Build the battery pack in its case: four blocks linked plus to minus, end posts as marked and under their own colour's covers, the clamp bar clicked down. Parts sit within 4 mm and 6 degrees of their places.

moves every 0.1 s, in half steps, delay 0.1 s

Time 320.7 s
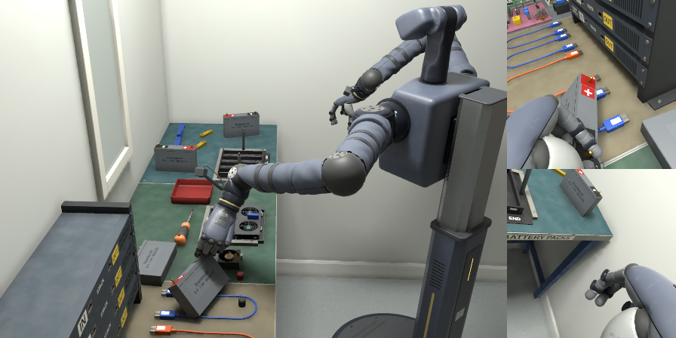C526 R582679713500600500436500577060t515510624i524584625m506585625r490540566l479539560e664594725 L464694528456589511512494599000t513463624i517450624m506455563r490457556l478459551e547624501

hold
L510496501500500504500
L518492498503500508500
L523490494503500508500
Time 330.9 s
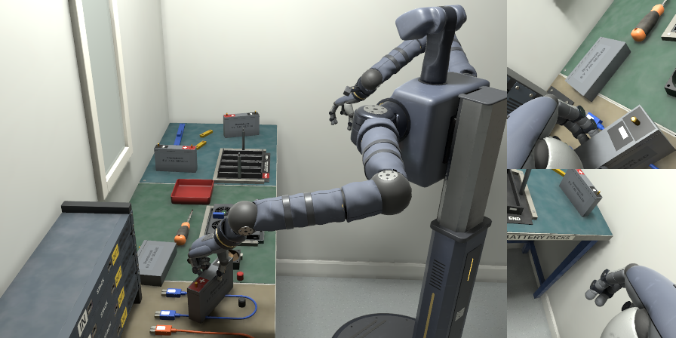C526 R582679713500600500436500577060t515510624i524584625m506585625r490540566l479539560e664594725 L473693505501600500588499453028t515474624i524431625m506431625r490460558l478460553e571632495

L502486500i497521493r500499498l500499499
L502476500
L500468502
L502464502r500498499l500499499
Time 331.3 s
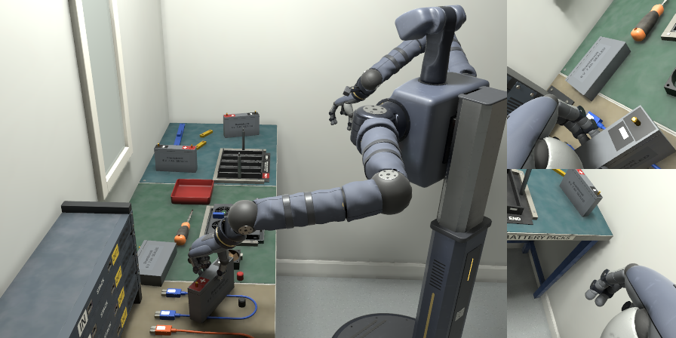C526 R582679712500600500436500577060t515510624i524584625m506585625r490540566l479539560e664594725 L474692505501600500588499453028t515474624i524432625m506431625r490459556l478459552e572631495

L504466502
hold
L500488502
hold
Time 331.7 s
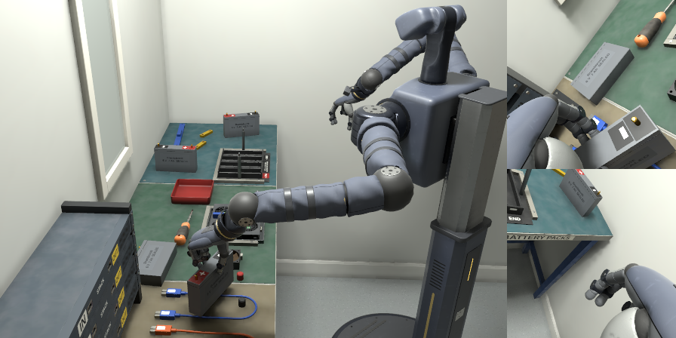C526 R582679713500600500436500577060t515510624i524584625m506585625r490540566l479539560e664594725 L474688505501600500588499453028t515474624i524432625m506431625r490457556l478458551e572629495

hold
hold
L504488502
L504488504
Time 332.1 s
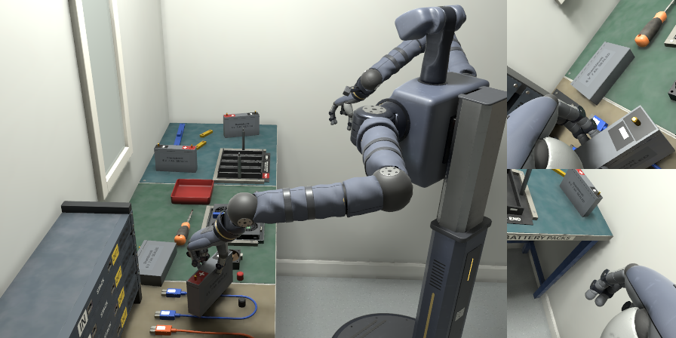C526 R582679713500600500436500577060t515510624i524584625m506585625r490540566l479539560e664594725 L473688505501600500588499453028t515474624i524432625m506431625r490457556l478458551e572629495

hold
hold
hold
L504470504
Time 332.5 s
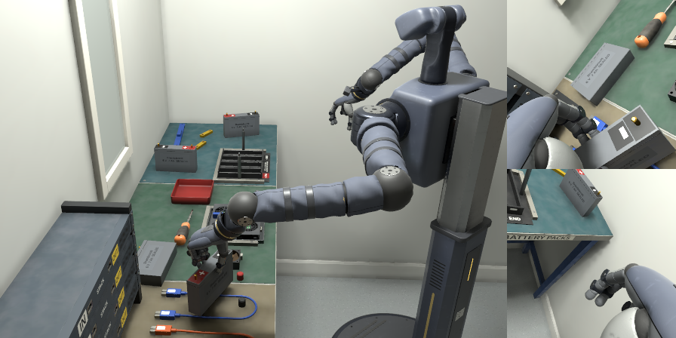C526 R582679713500600500436500577060t515510624i524584625m506585625r490540566l479539560e664594725 L473688505501600500588499453028t515474624i524432625m506431625r490457556l478458551e572629495

L505450511500502500500
L505432529500506502500
L507428551500508500500
L508442577500512500500
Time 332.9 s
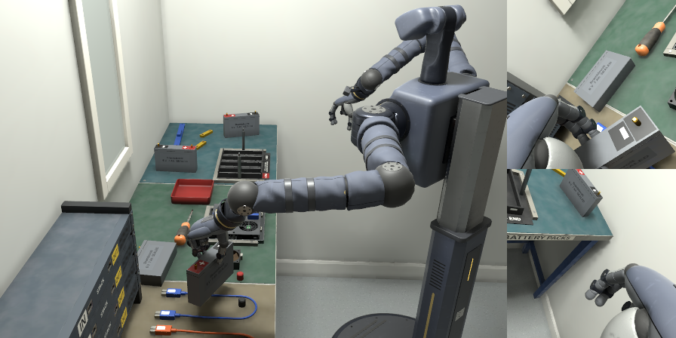C526 R582678712500600500436500577060t515510624i524584625m506585625r490540566l479539560e664594725 L474678509500600500587500450028t515474624i524432625m506431625r490457556l478458551e572624495

L511464596500516500500
L510478603500518500500
L510484605500518500500
L509484607502518500500
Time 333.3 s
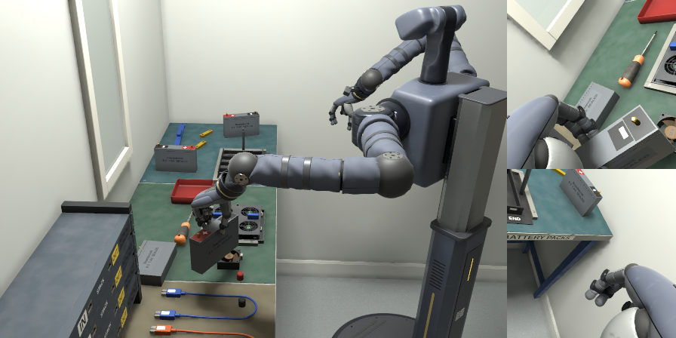C526 R582679713500600500436500577060t515510624i524584625m506585625r490540566l479539560e664594725 L475672530501600499580499440028t515474624i524432625m506432625r490457556l478458551e569620496

L512484606502518500500
L512484606502518500500
L512484604500518500500
L510484603500518500500e446502513
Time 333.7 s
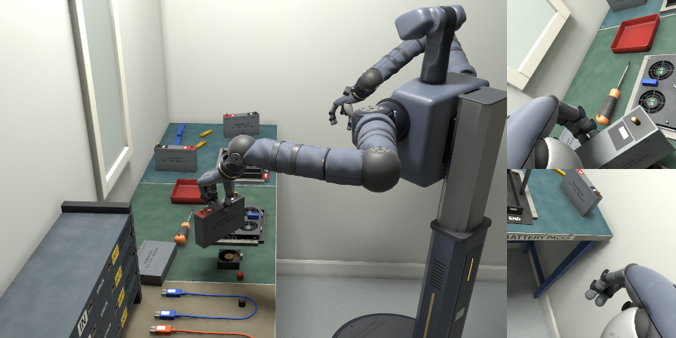C526 R582679713500600500436500577060t515510624i524584625m506585625r490540566l479539560e664594725 L477671550501600500572499431028t515474624i524432625m506432625r490457556l478458551e563618497

L510486605502518500500e442502516
L510484605502518500500e438500520
L512484604500520500500
L512484604500518500500
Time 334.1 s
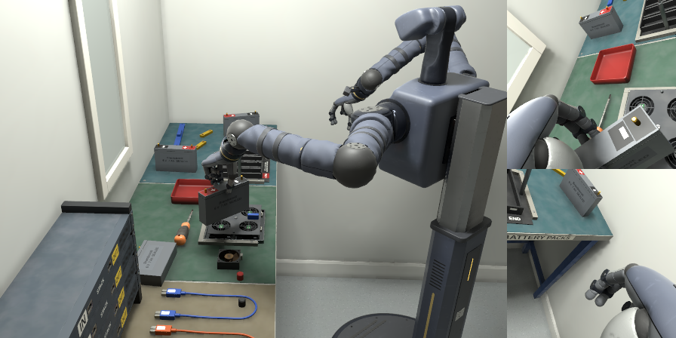C526 R582678713500600500436500577060t515510624i524584625m506585625r490540566l479539560e664594725 L479669577501600499560499420028t515474624i524432625m506432625r490457556l478458551e547618502

L510484603502518500500
L510484605502518502500
L510484605500518502500
L512484604500518500500
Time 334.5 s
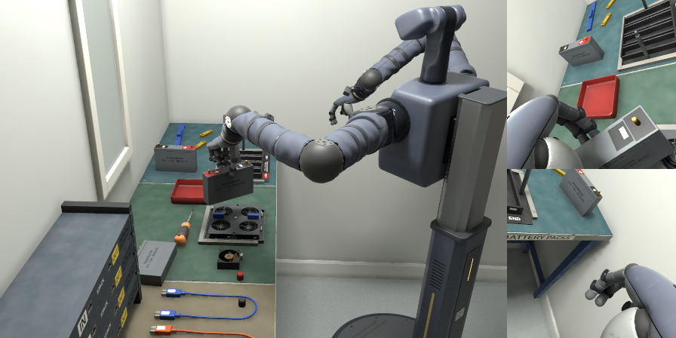C526 R582679713500600500436500577060t515510624i524584625m506585625r490540566l479539560e664594725 L480668597501600499550499413028t515474624i524432625m506432625r490457556l478458551e534619508

L512484604502518500500
L510484603502518500500
L510482603500518500500
L512484604500518500500
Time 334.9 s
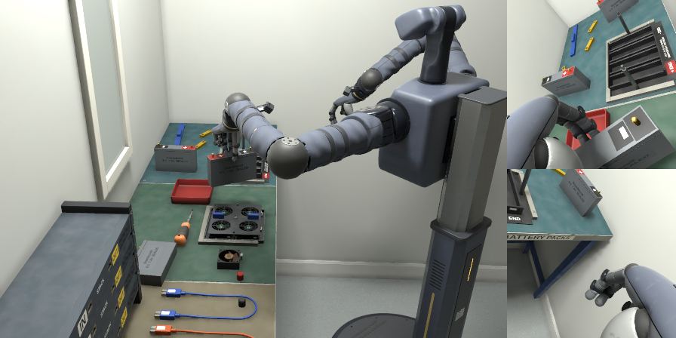C526 R582679713500600500436500577060t515510624i524584625m506585625r490540566l479539560e664594725 L482666620501600499537499407028t515474624i524432625m506432625r490457556l478458551e517625523

L512484606502518502500
L512484604502518502500e449516593
L510482603502518500500e458514596
L510482601500518500500e464512603
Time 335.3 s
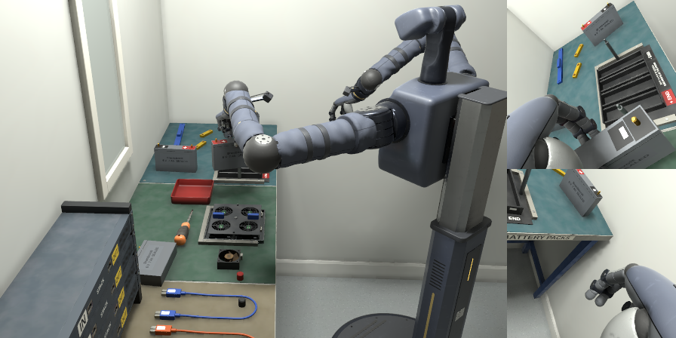C526 R582679713500600500436500577060t515510624i524584625m506585625r490540566l479539560e664594725 L484665646501600499522499402028t515474624i524432625m506432625r490457556l478458551e501631549

L512484604500518500500e472510604
L512484604502518502500e480506604
L512484604502518502500e488504603
L512486600500518500500e496502604
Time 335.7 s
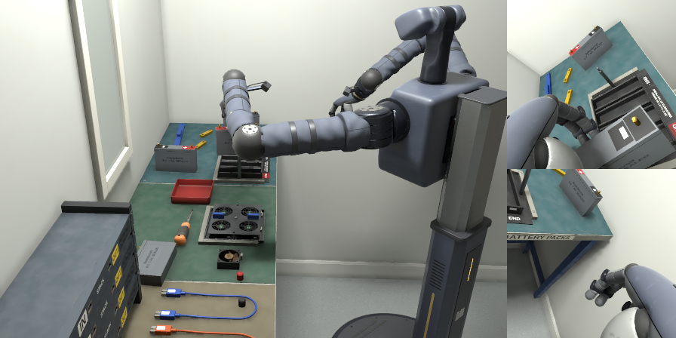C526 R582679713500600500436500577060t515510624i524584625m506585625r490540566l479539560e664594725 L485663670501600499508499400028t515474624i524432625m506432625r490457556l478458551e496633572

L511490596500516500500e502500599
L509512575502514502500e507508575
L507540551502510502500e507520547
L504562522e504524517
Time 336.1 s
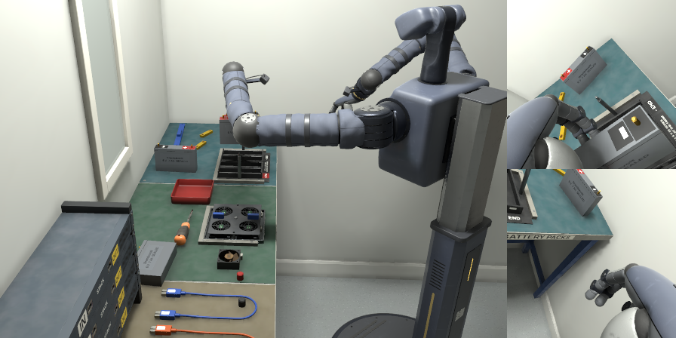C526 R582679713500600500436500577060t515510624i524584625m506585625r490540566l479539560e664594725 L487665688501600498497499400028t515474624i524432625m506431625r490457556l478458551e497635588

L502574504e504532498
L500560496e503526492
L502536496e501514494
L502512496e500508496
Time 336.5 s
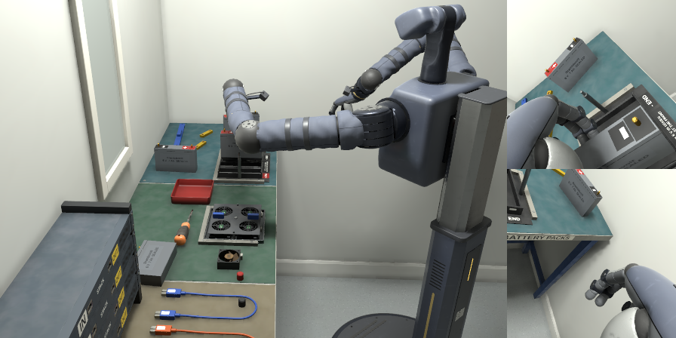C526 R582679713500600500436500577060t515510624i524584625m506585625r490540566l479539560e664594725 L487681691501600499495499400028t515474624i524432625m506432625r490457556l478458551e498641590

Le500502498
hold
hold
hold
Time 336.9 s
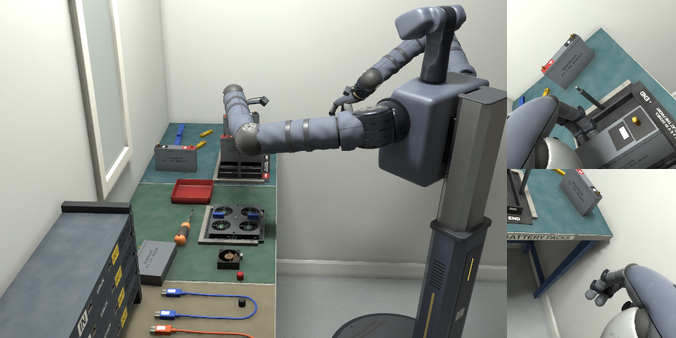C526 R582679713500600500436500577060t515510624i524584625m506585625r490540566l479539560e664594725 L487683691501600499495499400028t515474624i524432625m506432625r490457556l478458551e498642589

hold
hold
L504490496
hold
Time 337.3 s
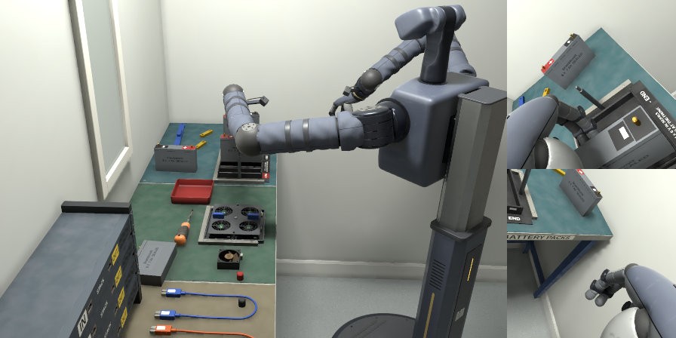C526 R582679713500600500436500577060t515510624i524584625m506585625r490540566l479539560e664594725 L487683691501600499495499400028t515474624i524432625m506432625r490457556l478458551e498642589

L502490496
hold
hold
L500492500
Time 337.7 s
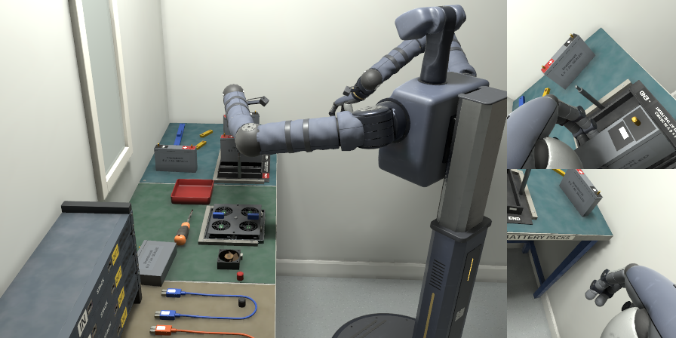C526 R582679713500600500436500577060t515510624i524584625m506585625r490540566l479539560e664594725 L487683690501600499496499400028t515474624i524432625m506432625r490457556l478458551e498642589

L498494500
L500504500
L502514498
L502520498
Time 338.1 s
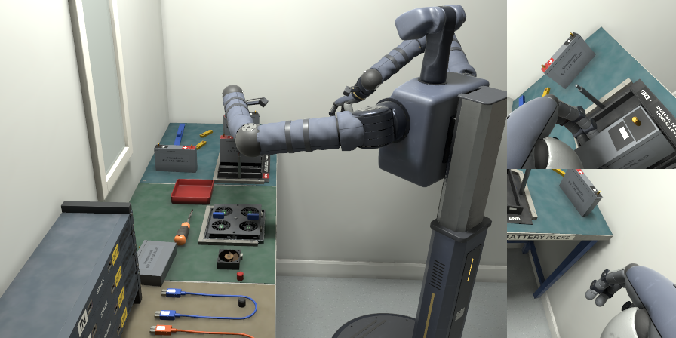C526 R582679713500600500436500577060t515510624i524584625m506585625r490540566l479539560e664594725 L487685691501600499495499400028t515474624i524432625m506432625r490457556l478458551e498643589

L502518498
L502518498
L504516498
L502506498
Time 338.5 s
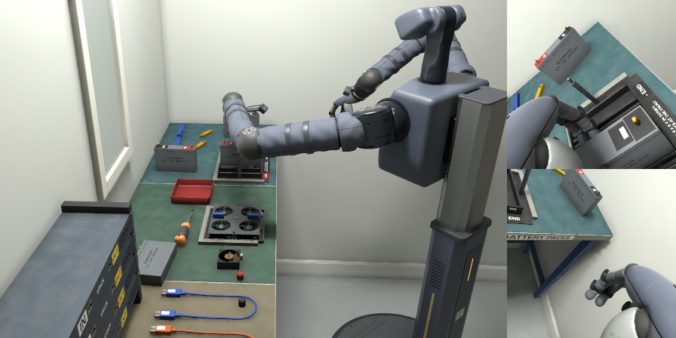C526 R582679713500600500436500577060t515510624i524584625m506585625r490540566l479539560e664594725 L487692690501600499495499400028t516474624i524432625m506432625r490457556l478458551e499646589

hold
hold
L502500498t501481494i499511497m499510496
Lt501500500i500501500m500501500
Lt500501500i500498500m500499500
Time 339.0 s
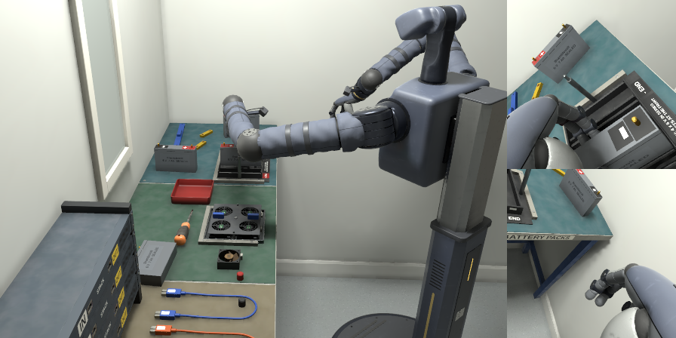C526 R582679713500600500436500577060t515510624i524584625m506585625r490540566l479539560e664594725 L487693691501600500496500400029t515475624i524431625m506431625r490457556l478458551e499646589

Lt500502500i500497500m500497500
Lt500502500i500496500m500496500
Lt500505500i500496500m500496500r500501502l500501501
Lt500503500i500499500m500498500r500503503l501502505
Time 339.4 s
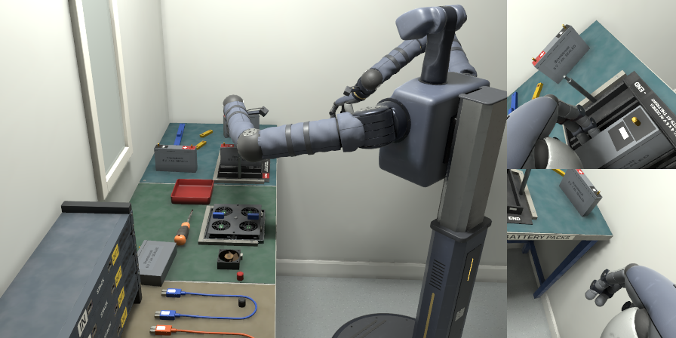C526 R582679713500600500436500577060t515510624i524584625m506585625r490540566l479539560e664594725 L487692690501600499495499400036t515478625i524428626m506428626r490457556l478458551e499646589

Lt500501500i500501500m500501500r500502506l500501503
R506500499500496500500 L500492500t500499500r500501504l501502505
R518500498500490500500 L500478500l500500503
R536498498500482500500 L502460500t500499500r500500502l500500503e494474501
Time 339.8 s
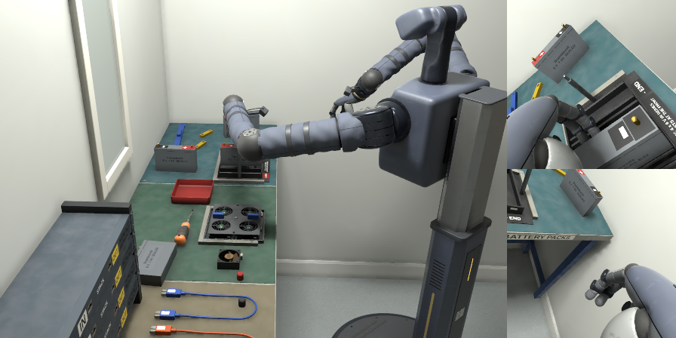C526 R583679713500600500435500576060t515510624i524584625m506585625r490540566l479539560e666594725 L487691690501600499495499400038t515480625i524428626m506428626r490459561l478460556e499646589

R553498495500474500500 L502444500r500500502l500500502e494470501
R563498492500470500500 L502444500r500500502
R567500491500466500500e598506482 L502456500500502500500r500500502
R567500493500464500500e601504472 L500474500r500500502l501500501
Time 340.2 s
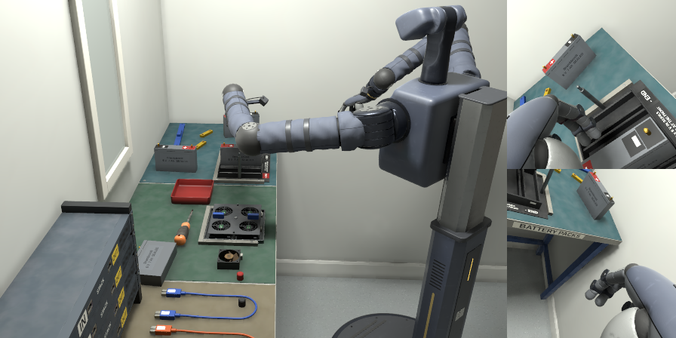C526 R595679711500600500421500561060t515510624i524584625m506585625r490540566l479539560e686597723 L487680690500600499495499400037t516479625i524428626m506428626r490459563l478460558e498640589

R565500492500466500500 L500490500r500500502
R567500491500466500500
R569500493500464498500 Ll500501501
R565498494500466498500e603578454
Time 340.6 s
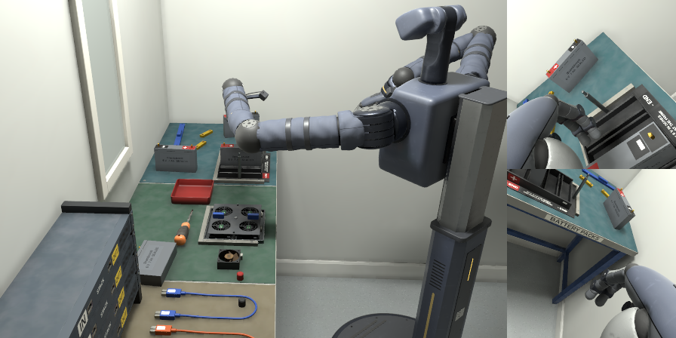C526 R610679710500600500407500538060t515510624i524584625m506585625r490540566l479539560e710604715 L487678690501600499495499400037t516479625i524428626m506428626r490460565l479460559e498640590

R561498494500468500500
R559500492500468500500
R557500492500466498500e554678439
R561502492500466498500e531650433
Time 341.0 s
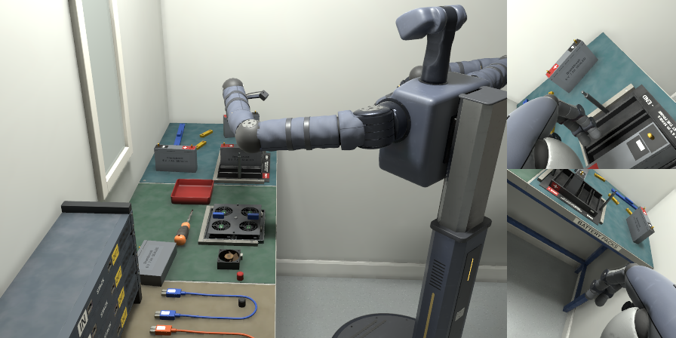C526 R621678708499600500402499517060t515510624i524584625m506585625r490540566l479539560e726628705 L487678690501600499495499400037t516479625i524428626m506428626r490460566l479461560e498640590

R567502493500466498500e519616430
R569502493500466496500
R571500495500466496500
R571500495500464496500
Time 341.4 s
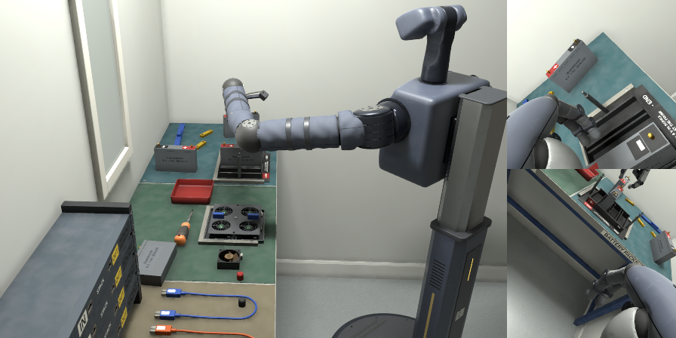C526 R637679706499600500401499488060t515510624i524584625m506585625r490540566l479539560e731660687 L487678690501600499495499400037t516479625i524428626m506428626r490460566l479461560e498640590

R569502497500466496500
R563502496500470496500
R549500497500478498500
R532500497500486498500
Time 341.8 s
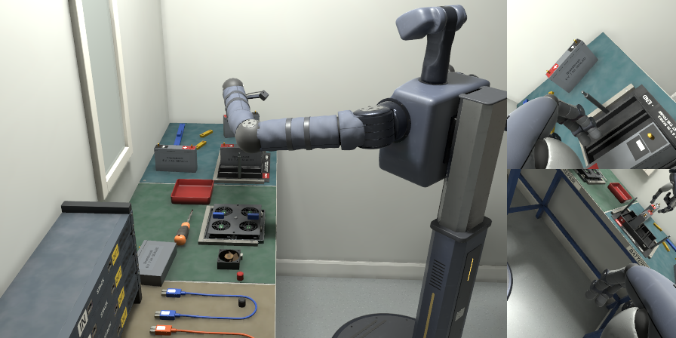C526 R650679705498600500407498464060t515510624i524584625m506585625r490540566l479539560e732666679 L487678691501600499495499400037t516479625i524428626m506428626r490460566l479461560e498640590

R518500500500492496500
hold
hold
hold
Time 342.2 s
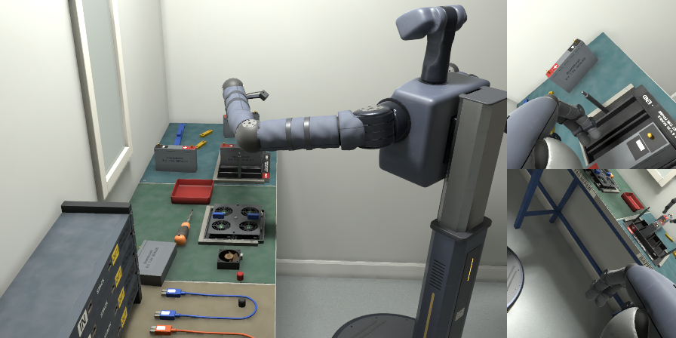C526 R653679704499600500409499459060t515510624i524584625m506585625r490540566l479539560e732666679 L487678690501600499495499400037t516479625i524428626m506428626r490460566l479461560e498640590

hold
hold
L498500500
L498502500
hold
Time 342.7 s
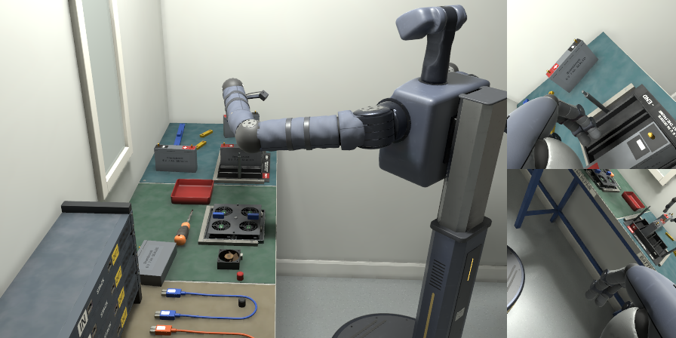C526 R654679704500600500409500459060t515510624i524584625m506585625r490540566l479539560e732666679 L487678690500600499495499400037t516479625i524428626m506428626r490460566l479461560e498640590

hold
L500500500
hold
B503500499
B511500495
B522500489
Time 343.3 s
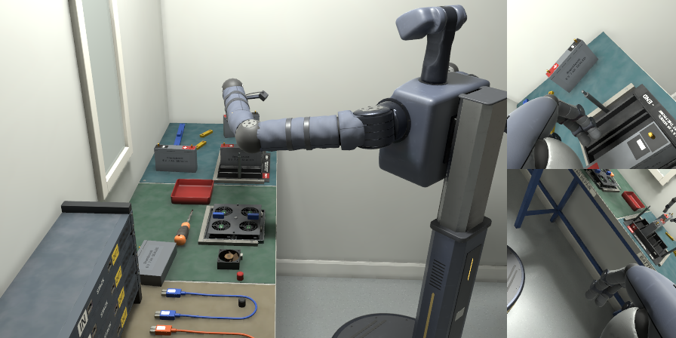C526 R654679705500600500409500459060t515510624i524584625m506585625r490540566l479539560e732666679 L487678691500600499495499400037t516479625i524428626m506428626r490460566l479461560e497640590

B534499484
B544499480
B552499477
L500502504 B558499474
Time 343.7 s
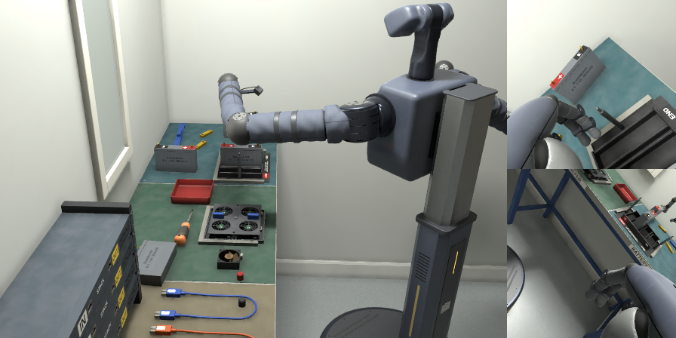C526 R649679717500600500407500464060t515510624i524584625m506585625r490540566l479539560e725666688 L481678712500600499489499401037t516479625i524428626m506428626r490460566l479461560e485640614

B562498472
B563498471
B563498472
R502500500 B560498474
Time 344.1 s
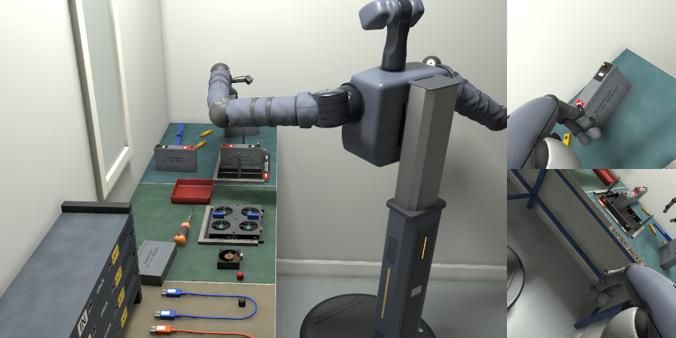C526 R643679734500600500404500472060t515510624i524584625m506585625r490540566l479539560e718666698 L476679743500600499481499402037t516479625i524428626m506428626r490460566l479461560e473640641

B555499476
B548499479
B540499482
R500498496 L500496496 B529499486
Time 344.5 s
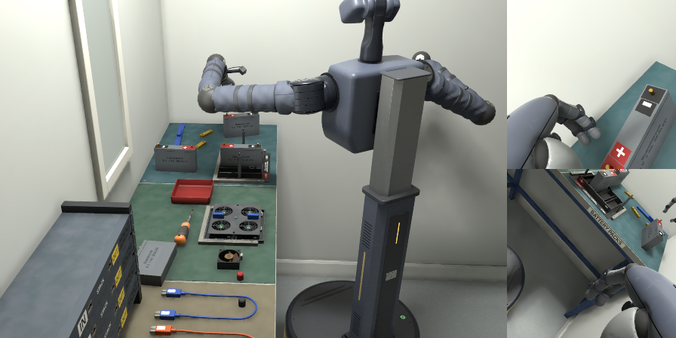C526 R638679753500600500402500479060t515510624i524584625m506585625r490540566l479539560e710666711 L472679774500600499474499403037t516479625i524428626m506428626r490460566l479461560e462640673

B517500493
B506500499
B501500509
B499500523
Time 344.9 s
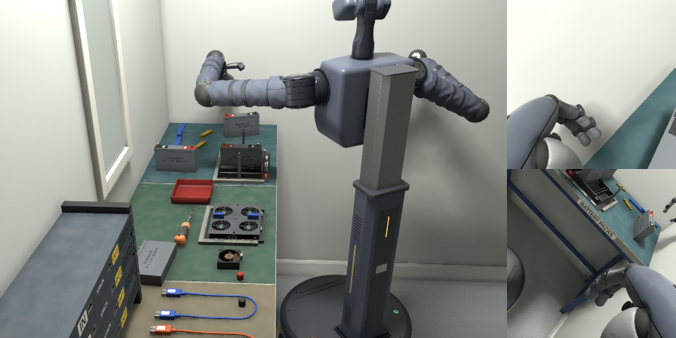C526 R637679760500600500402500481060t515510624i524584625m506585625r490540566l479539560e707666717 L471679785500600499472499404037t516479625i524428626m506428626r490460566l479461560e459640683

L498500498 B500500539
R496500504 B500500552
L494504497 B500500562
L496500496500498500500 B500500568
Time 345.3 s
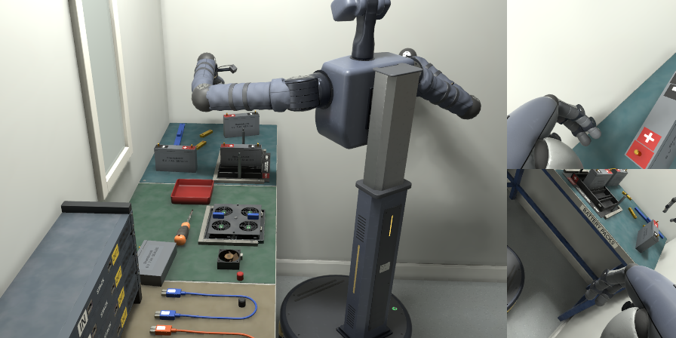C526 R626679764500600500404500471060t515510624i524584625m506585625r490540566l479539560e701665729 L459678771500600499482499402037t516479625i524428626m506428626r490460566l479461560e457640669

B500500569
R500500500 B500500567
B500500561
B500500551
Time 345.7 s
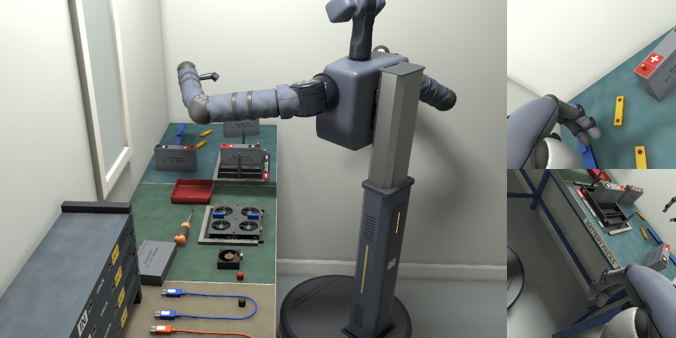C526 R604679768500600500413500452060t515510624i524584625m506585625r490540566l479539560e685665750 L439678740500600499504499400037t516479625i524428626m506428626r490460566l479461560e459640640

L502500502 B500500538
R504500498 B500500524
L504500502
L504500504500502500500
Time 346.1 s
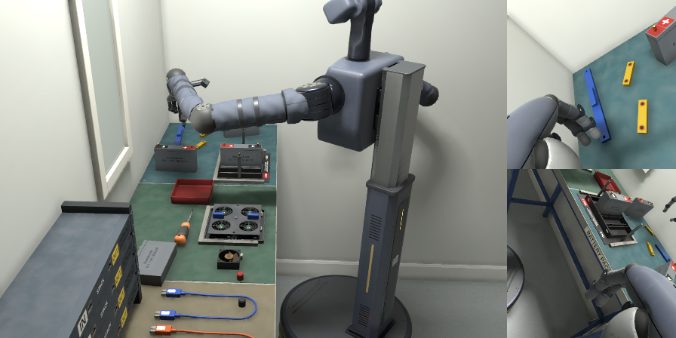C526 R590679769500600500419500441060t515510624i524584625m506585625r490540566l479539560e673665761 L430679719501600499517499401037t516479625i524428626m506428626r490460566l479461560e463640623

R502500502
hold
hold
L498500496m500499500
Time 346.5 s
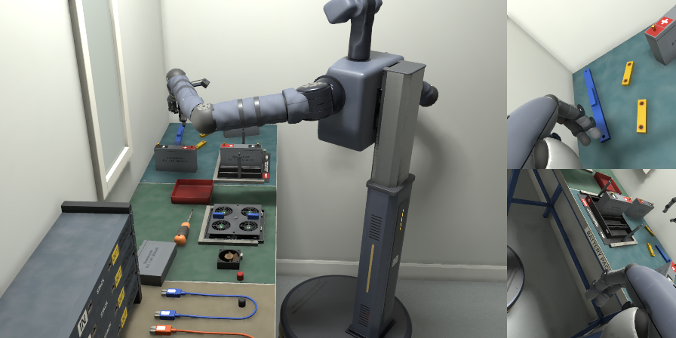C526 R591679769500600500419500441060t515510624i524584625m506585625r490540566l479539560e673666761 L431679721501600499516499401037t516479625i524428626m506428626r490460566l479461560e463640624

L498500484500504500500t499508500i500491500m500491500
L497502468500508500500t499511500i500488500m500488500
L493504447500512500500
L489504429502516500500
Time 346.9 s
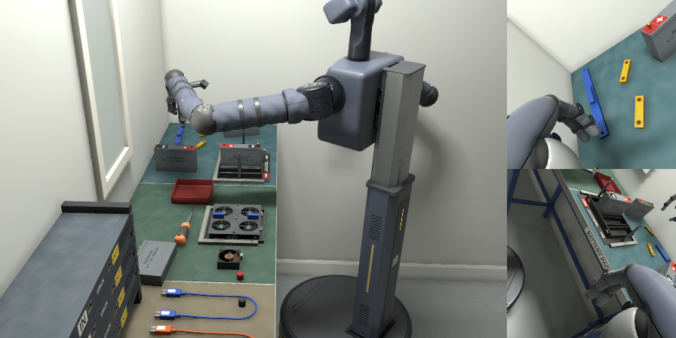C526 R591679769500600500419500441060t515510624i524584625m506585625r490540566l479539560e674666761 L430679716500600499511499401054t515487625i524419626m506418626r490460566l479461560e463641619

L488506416502518500500
L487506412500518500500
L488512420500518500500
L491518433500516500500
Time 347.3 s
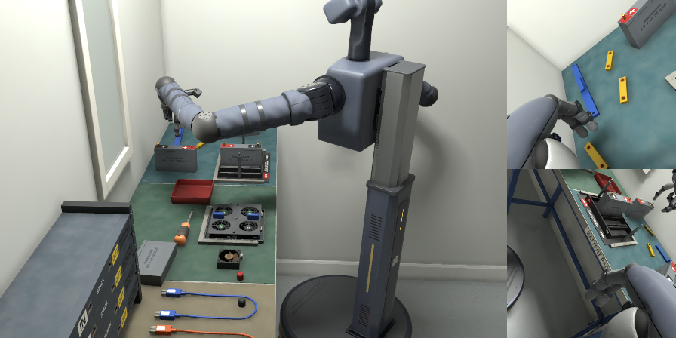C526 R591679769500600500419500441060t515510624i524584625m506585625r490540566l479539560e673666761 L428680700500600500500500400059t515490625i524416626m506416626r490460566l479461560e465641608

L492524455500510500500
L496522476500506500500
L499514492
hold
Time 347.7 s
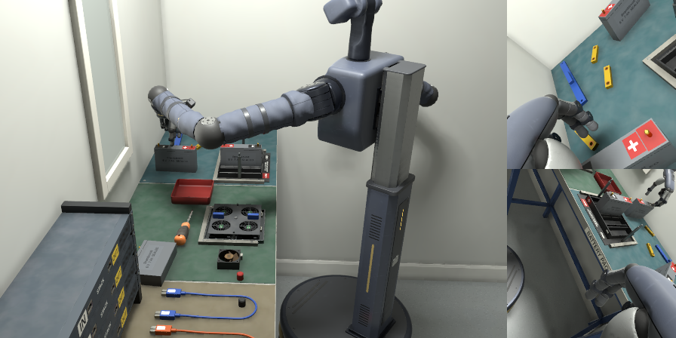C526 R591679769500600500419500441060t515510624i524584625m506585625r490540566l479539560e673666761 L426685689500600501491501400060t515490625i524416626m506416626r490460566l479461560e468643602

hold
L500500500
L500502498t500495500i500504500m500505500
L500512500
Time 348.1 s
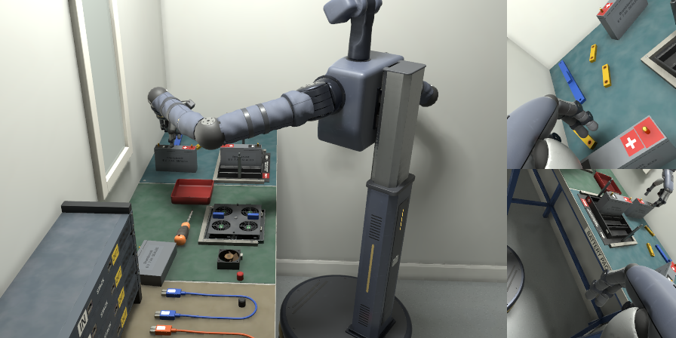C526 R591679769500600500419500441060t515510624i524584625m506585625r490540566l479539560e673666761 L426685689500600500491500400059t515490625i524416626m506416626r490460566l479461560e468643602

L502520500t500495500i500505500m500505500
L502526500498500500500t500496500i500505500m500506500e500500500
L502526500t500496500i500505500m500506500
L500522500t500496500i500506500m500506500
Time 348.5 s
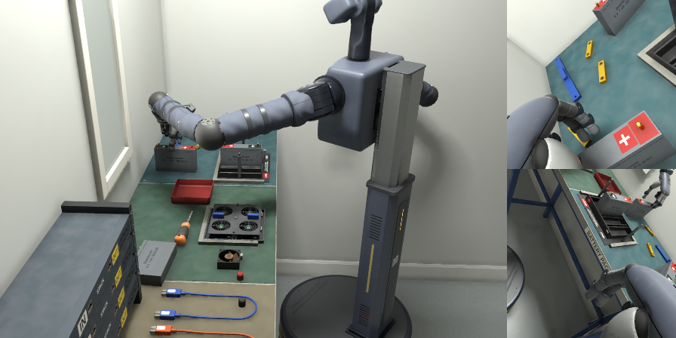C526 R591679769500600500419500441060t515510624i524584625m506585625r490540566l479539560e673665761 L426690689500600500491500400045t515484625i524423626m506425626r490460566l479461560e468643602

L502522500t500496500i500506500m500506500
L502514500t500496500i500506500m500506500
Lt500495500i500506500m500506500
Lt500495500i500506500m500501500
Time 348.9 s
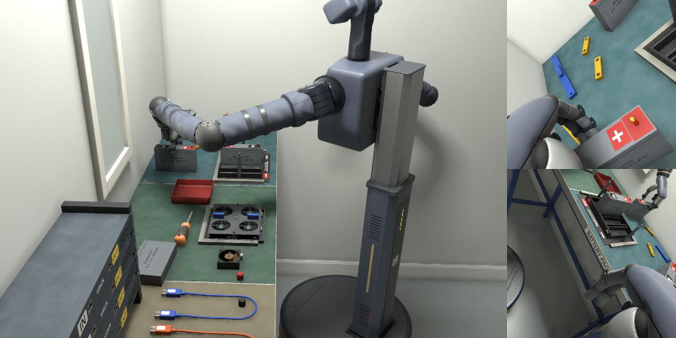C526 R591679769500600500419500441060t515510624i524584625m506585625r490540566l479539560e674666761 L427694689500600500491500400034t515479625i524430626m506430626r490460566l479461560e468645602

Lt500495500i500501500m500500499
Lt500498499i500502499m500503499
Lt501485496i499509497m500510496r500500499l500499498
Lt503472491i498517495m500517494r500500497l501500497
Lt504463485i497521493m499521491l501500497
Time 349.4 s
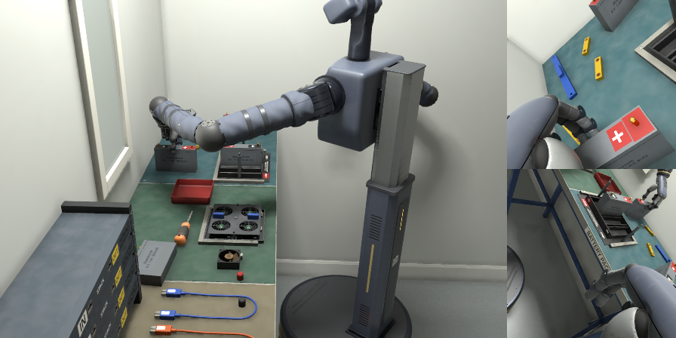C526 R591679769500600500419500441060t515510624i524584625m506585625r490540566l479539560e674666761 L427694689500600500491500400030t515476624i524431625m506431625r490460565l478461559e468645602

Lm499520492r500500497l501499497
Lr500500497l501500497
Ll500500498
Lr500500497l500500498
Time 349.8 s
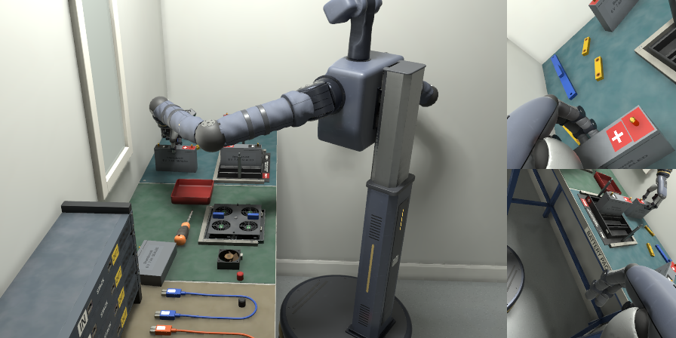C526 R591679769500600500419500441060t515510624i524584625m506585625r490540566l479539560e674666761 L427694689500600500491500400028t515475624i523432625m507432625r490460561l479460555e468645602

L500496498
L498480498r500499497l500499498
L500458500
L502424502
